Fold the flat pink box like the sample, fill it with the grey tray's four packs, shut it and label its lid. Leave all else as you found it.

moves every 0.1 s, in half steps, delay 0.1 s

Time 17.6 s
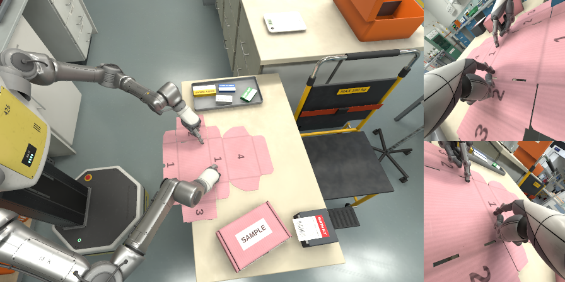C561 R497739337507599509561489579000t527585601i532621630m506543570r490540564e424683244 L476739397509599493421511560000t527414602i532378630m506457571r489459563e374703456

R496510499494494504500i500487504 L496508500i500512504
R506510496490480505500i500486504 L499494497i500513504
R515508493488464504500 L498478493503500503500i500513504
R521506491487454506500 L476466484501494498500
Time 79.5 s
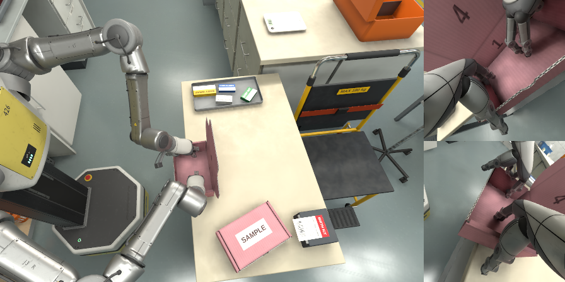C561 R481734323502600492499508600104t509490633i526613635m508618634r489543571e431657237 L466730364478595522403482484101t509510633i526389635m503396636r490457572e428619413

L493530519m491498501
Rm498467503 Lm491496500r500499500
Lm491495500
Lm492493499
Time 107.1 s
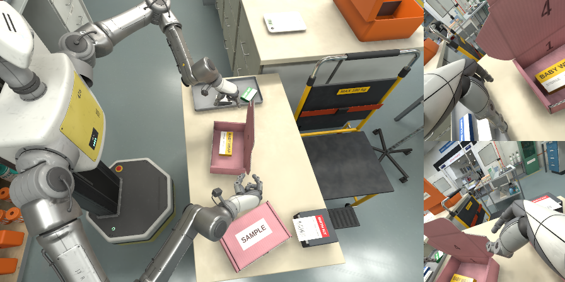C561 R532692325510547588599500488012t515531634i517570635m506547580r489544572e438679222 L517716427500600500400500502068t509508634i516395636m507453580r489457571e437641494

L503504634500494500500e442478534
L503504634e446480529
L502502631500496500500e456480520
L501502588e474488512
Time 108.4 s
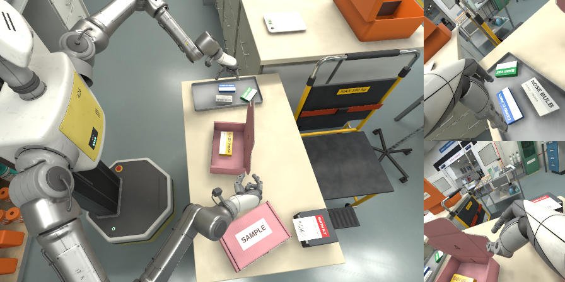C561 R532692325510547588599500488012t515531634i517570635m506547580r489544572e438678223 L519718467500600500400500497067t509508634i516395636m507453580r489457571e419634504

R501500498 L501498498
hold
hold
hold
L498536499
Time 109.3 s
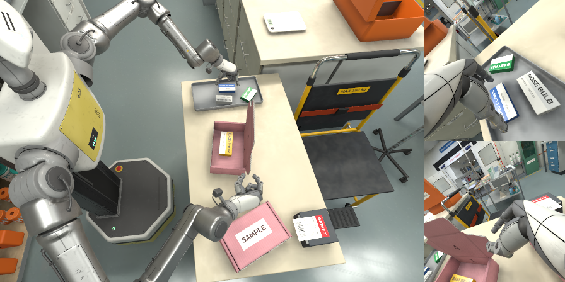C561 R533692325510547588599500488012t515531634i517570635m506547580r489544572e438678223 L519730467499600500400499497067t509508634i516395636m507453580r489457571e422643503

L496512499t501492500i500504499
Lt502490500i500507499
R498498499 L498500499t501496500i500506499
Lt500497501i500499501m500500499
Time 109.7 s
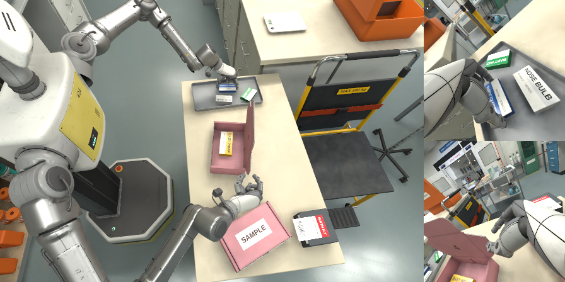C561 R532692325510547588599500488012t515531634i517570635m506547580r489544572e438678223 L519733467500600500400500497060t510501634i516398636m507453580r489457571e421644502

Lt500493501i500504502m500500497r500500497
L498490499t500488501i501510502m500500496
L498478499t499489501i500511502r500500497
L498450499t499488500i500512501m500500497r500500497e501466503
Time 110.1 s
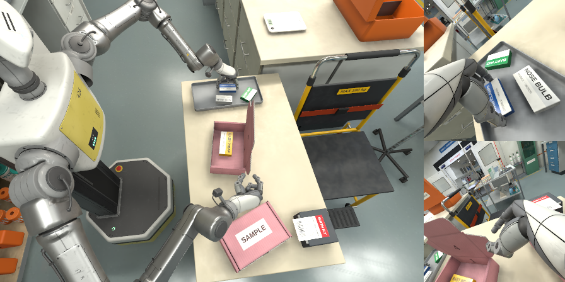C561 R532692325510547588599500488012t515531634i517570635m506547580r489544572e438678223 L519733467500600500400500497058t510499634i517397637m507453578r489457569e421644502

L498432499t500489501m500500497r500500497e499452504
L498448499t499489501m500500497r500500497e499466502
L498478499t499488501i500510501m500500497r500499497
Lt499488500m500500497r500499497
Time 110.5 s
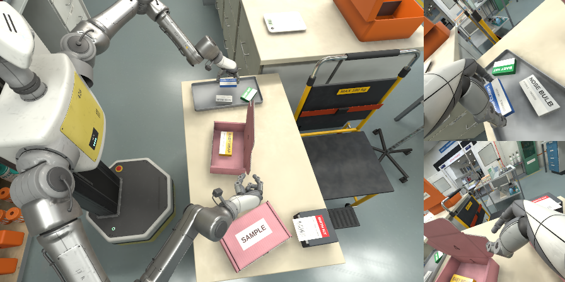C561 R532691325510547588599500488012t515531634i517570635m506547580r489544572e438679222 L519722467500600500400500497057t510499634i516399637m507453574r489457565e420637503

Lt499488500m500500497r500499497
Lt499488500m500500497
Lt499488501m500499497r500499498
L495482479t499488501
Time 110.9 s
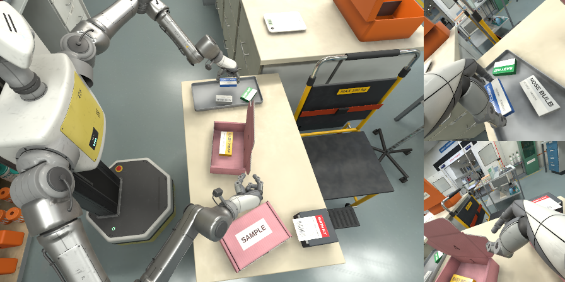C561 R533692325510547588599500488012t515531634i517570635m506547580r489544572e438679222 L519722467500600500400500497057t510499634i516399636m507453570r489455562e420636503

L491452445t499488501r500498499
L484444419500502500500t499488500
L474464405t499488500
L476486395500504500500t499488500e537510482
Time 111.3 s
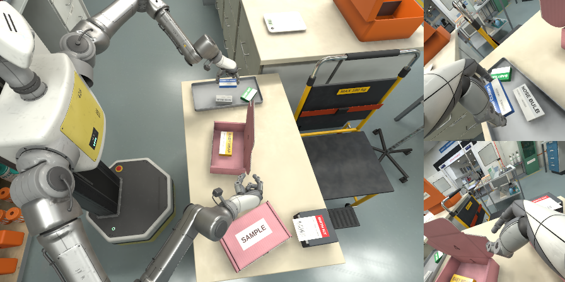C561 R532692325510547588599500488012t515531634i517570635m506547580r489544572e438679222 L517715457500600500400500497057t510499634i516399636m507452568r489453560e421634503

L489496387500504500500t499488501e558518471
L500500376499504502500t499488501e576526456
L503500368499504502500t499488501e582532448
R498498499 L503498368500504500500t499488500e582528441
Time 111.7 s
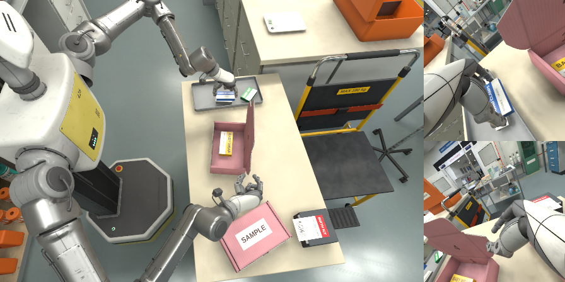C561 R532692325510547588599500488012t515531634i517570635m506547580r489544572e438678223 L515714433499600500400499500057t510499634i516399636m507452568r489453560e432638497

L502498370500504500500t499488500e584528431
L502496370500504500500t499488500e583528422
L503498368498504499500t499489501e579528417
L502498370498504499500t499489501i501511501e575524409
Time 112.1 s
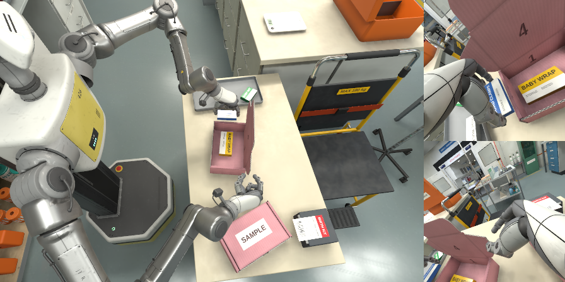C561 R533691325510547588599500488012t515531634i517570635m506547580r489544572e438679222 L516713405499600500400499502057t511499634i516399636m507452568r489453560e449643483

L504498371501504498500t499488501e571518403
L502498370501504498500t498488501e565520396
L502498370498504499500t499488501i500510501e558516392
L501508389t499488500e543522403
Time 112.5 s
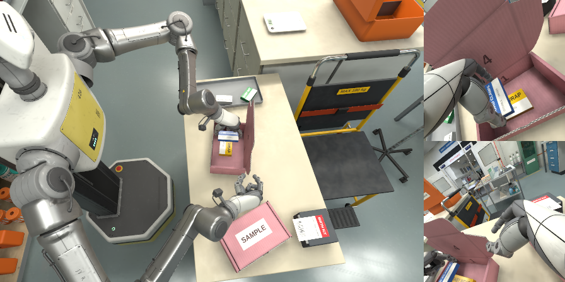C561 R533692325510547588599500488012t515531634i517570635m506547580r489544572e438679223 L517713373499600500400499506057t510499634i517399636m507452568r489453560e468648457

L501528425t499488500
L500546461t499488500
L498560489t499488501
L497564501t499488501
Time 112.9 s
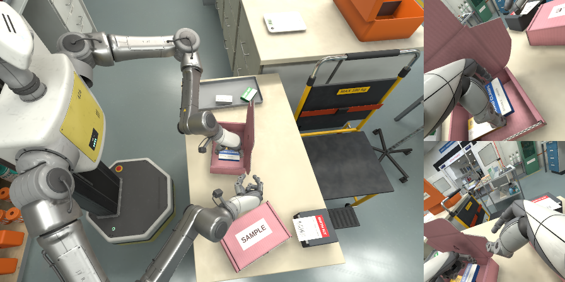C561 R533692325510547588599500488012t515531634i517570635m506547580r489544572e438679223 L517719359499600500400499506057t510499634i517399636m507452568r489453560e471654447

L497558503500502500500t499488501e494534493
R497498501 L497542501t499488500e497522492
L499528502t499488500e498516495
L499516504t499494501i500505501
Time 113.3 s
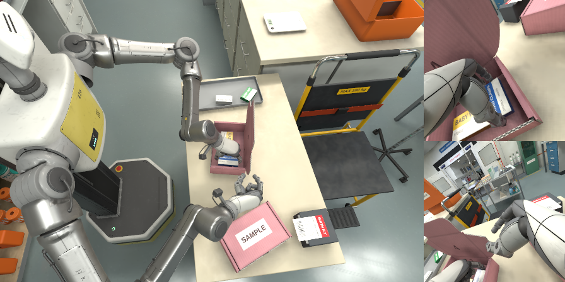C561 R533692325510547588599500488012t515531634i517570635m506547580r489544572e438679223 L517731358499600500400499507057t510499634i517399636m507452568r489453560e470661445

L499506504t500500501i500501500
Lt500501500i500499500
L497500501
Lt500501500
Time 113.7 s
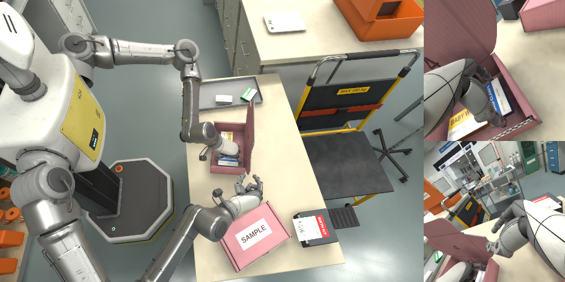C561 R533692325510547588599500488012t515531634i517570635m506547580r489544572e438679223 L517734359499600500400499507060t510501634i517397636m507452568r489453560e469663445

Li500499500
Lt500501500
hold
Lt500502500i500499500m500501502r500501502
Lm500501506r500502505
L499488502t500502500m500502508r500501506
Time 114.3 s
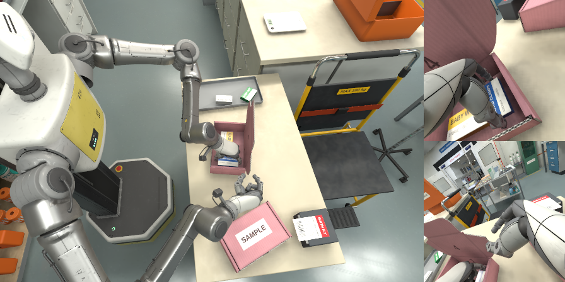C561 R533692325510547588599500488012t515531634i517570635m506547580r489544572e438679223 L517734359499600500400499507063t510503634i517395636m507452569r489454562e469663445

L499472502i499499500m500501508r500501506
L497446501m500500506r500501505
L497420501r500502504e511450506
L495416518t500502500i500499500r500501503e505446521
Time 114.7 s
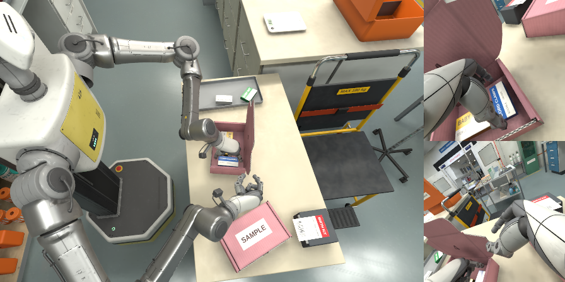C561 R533692325510547588599500488012t515531634i517570635m506547580r489544572e438679223 L517726359499600500400499507064t510504634i516393636m507454579r489456569e470660446

L495434547500498500500e491456546
L494462583m500500501e475468572
L493484613e458476593
L491496629e444484603
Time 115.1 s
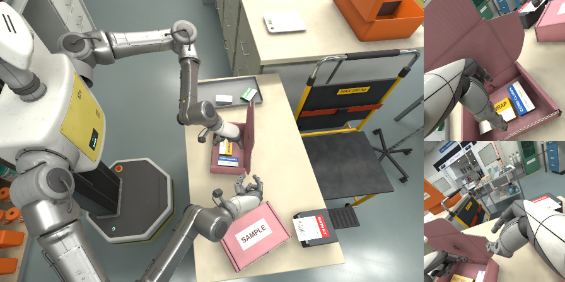C561 R533692325510547588599500488012t515531634i517570635m506547580r489544572e438679223 L517714371500600500400500506066t509506634i516394636m507453580r489456571e468650456

L491498631500498500500e436482600
L491498631e430480595
L491500629e426476587
L493500632e423476580
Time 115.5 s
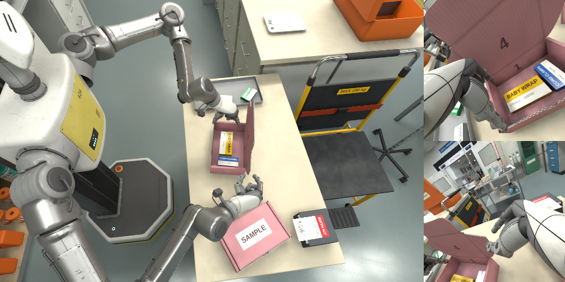C561 R532692325510547588599500488012t515531634i517570635m506547580r489544572e438679222 L515714399500600500400500506066t509506634i516394636m507453580r489456571e454646478

L493498632500498500500e422474571
L491498629e423468563
L492500628
L496506618500498500500
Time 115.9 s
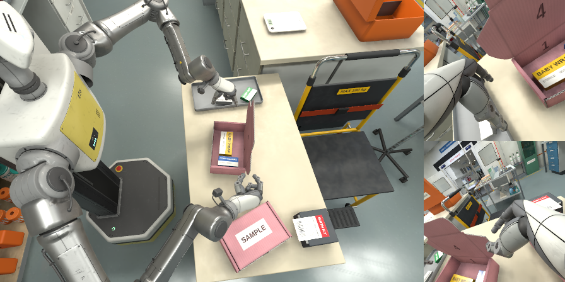C561 R532692325510547588599500488012t515531634i517570635m506547580r489544572e438679222 L514714430500600500400500505066t509506634i516394636m507453580r489456571e432638497

L502518608
L504520579502498501500
L503512537
hold
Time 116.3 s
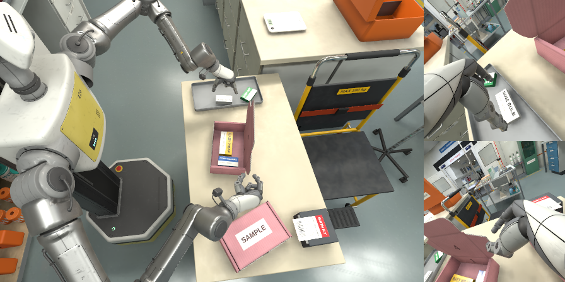C561 R532692325510547588599500488012t515531634i517570635m506547580r489544572e438679222 L515718447499600500400500504066t509506634i516394636m507453580r489456571e425637501

hold
hold
L498534499
L498570499e517544489
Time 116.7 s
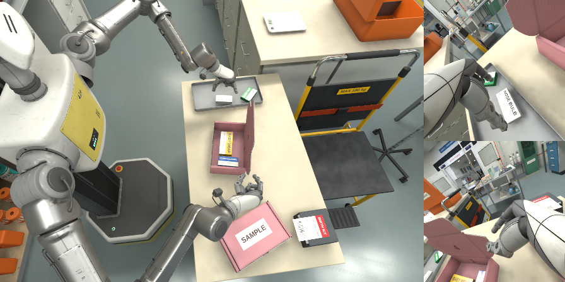C561 R532692325510547588599500488012t515531634i517570635m506547580r489544572e438679222 L515718447500600500400500504066t509506634i516394636m507453580r489456571e424637502

L498574499
L498552499t500499500i500498499
L496530499t501495500i500501499
L498512499t501492500i500504499
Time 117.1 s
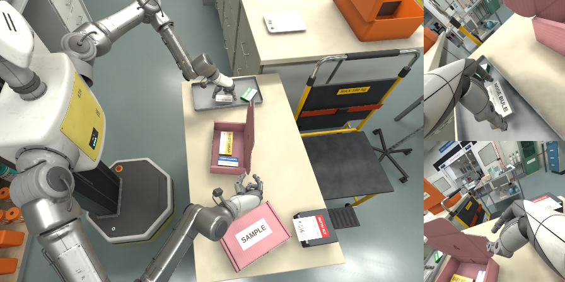C561 R533692325510547588599500488012t515531634i517570635m506547580r489544572e438679223 L515732447499600500400499504065t509505634i516395636m507453580r489456571e426645500

Lt502490500i500505499
L498500499t501496500i500505499
Lt499500500i500497500
L498496499t500496500i500502501m500500499r500500499
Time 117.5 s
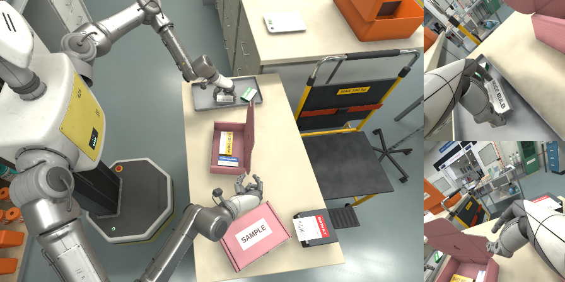C561 R532692325510547588599500488012t515531634i517570635m506547580r489544572e438679223 L515734447499600500400499504055t511498634i516399636m507453580r489456571e426647500

L498490499t500490500i500508501m500500497r500500497
L498478499t500486500i500513501m500500496
L498450499t500487501r500500497
L498430499t500487500i500513500m500500497r500500497
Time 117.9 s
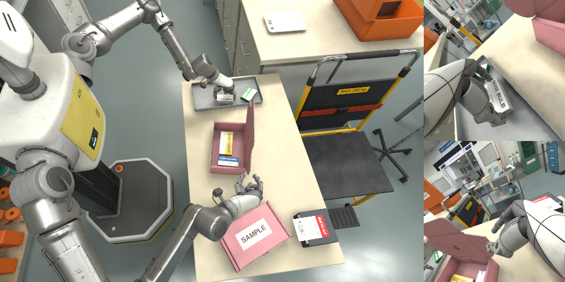C561 R533692325510547588599500488012t515531634i517570635m506547580r489544572e438679223 L515728447500600500400500504053t511495634i516400636m507453577r489456568e426644500

L497450501t500487500m500500497r500500497
L498480499t500487500m500500497r500500497
Lt500487500i501512501m500500497r500499497
Lt500487500m500500497r500499497
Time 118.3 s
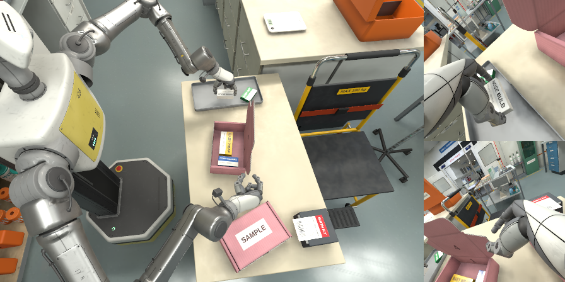C561 R532692325510547588599500488012t515531634i517570635m506547580r489544572e438679223 L515722447500600500400500504052t511495634i516400636m507453573r489456565e425640501

Lt500487500m500500497r500499497
Lt500487500m500500497
L498482476t499487500m500499497r500499498
Re504502501 L501452436t499487500e534482483
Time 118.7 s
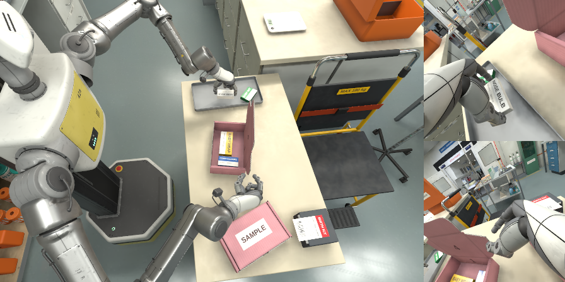C561 R532692325510547588599500488012t515531634i517570635m506547580r489544572e438679223 L515722446499600500400499503052t511495634i517400636m507453570r489455561e425640501

L502444400t499487500m500499499r500498499e556486470
L503464379500502500500t499487500m500499499e573506455
L502486370t499487500e581524443
L503496368t499487500e585526434
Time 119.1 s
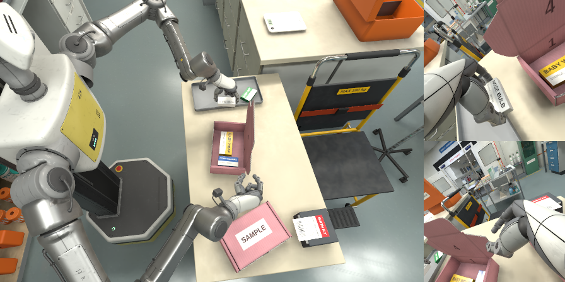C561 R533691325510547588599500488012t515531634i517570635m506547580r489544572e438679222 L516713425500600500400500504053t511495634i517400636m507452568r489453560e435638496

L500500370500502500500t499487500e584532425
L503496368t499487500e583524416
L503498368500502500500t499487500e580524408
L503498368t499487500e573524404
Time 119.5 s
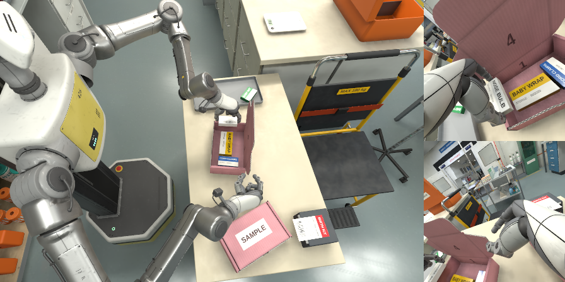C561 R533692325510547588599500488012t515531634i517570635m506547580r489544572e438679223 L517714393499600500400499505053t511495634i517400636m507451567r489453560e456645475

L502498370498502499500t499487500e566520399
L502498370t499487500e560518392
L501506385501502498500t499487500e547524400
L499520412t499487500e531528420
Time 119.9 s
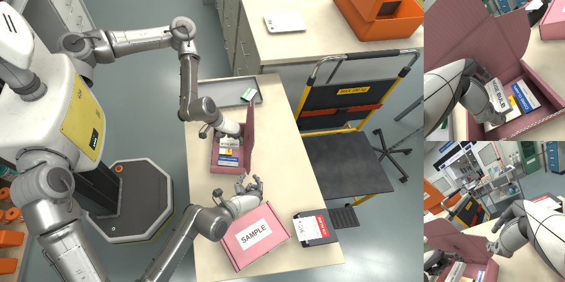C561 R533692325510547588599500488012t515531634i517570635m506547580r489544572e438679223 L517714368499600500400499506053t511495634i517400636m507451567r489453560e467648458

L498540448498502499500t499487500e515532450
L498558482t499487500
L498560499t499487500
L499544504t499487500
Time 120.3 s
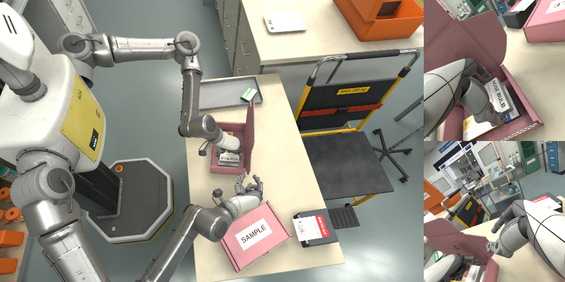C561 R533692325510547588599500488012t515531634i517570635m506547580r489544572e438679223 L517724358499600500400499507053t511495634i517400636m507451567r489453560e471655446

L499528504t500494500i500506501
L497516501t500499500i500501500
L497506501t500501500i500499500
R497498501
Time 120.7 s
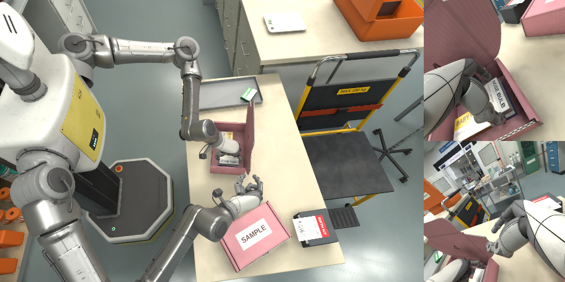C561 R533692325510547588599500488012t515531634i517570635m506547580r489544572e438679222 L518729358499600500400499507055t511496634i517398636m507451567r489453560e470660446

L497500503t500501500i500499500
Lt500501500
L497478501t499504500i500497500
L497442501i500496500e509458504
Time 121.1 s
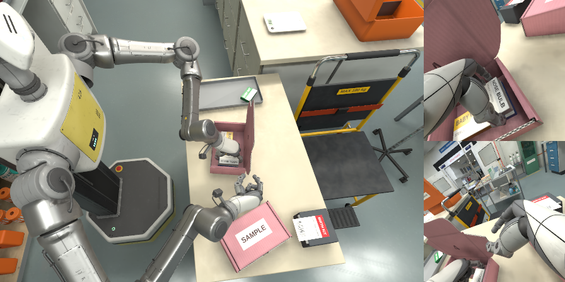C561 R532692325510547588599500488012t515531634i517570635m506547580r489544572e438679222 L517729359499600500400499507057t511498634i517397635m507451567r489453560e470660446

L501422515500502500500t501496500i500504500m500502513r500504511
L501430543500506500500t501496500i500510500
L502456578500510500500t501496500i500511500r500502509
L506480609500514500500t501496500i500503500e457470597
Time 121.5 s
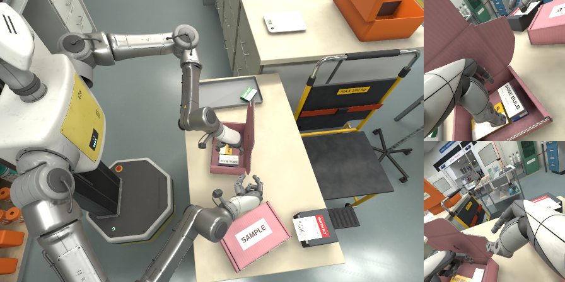C561 R532692325510547588599500488012t515531634i517570635m506547580r489544572e438679222 L518716364500600500401500510052t511496634i517402636m507454579r489457570e470651451

L507494629500516500500t501496500i500503500e442472608
L507498633500518500500t500499500i500501500e435470604
L507500633500518500500t500495500i500507500m500500499r500500499e429468597
L505500633499518502500t500499500i499500500m500499500r500500501
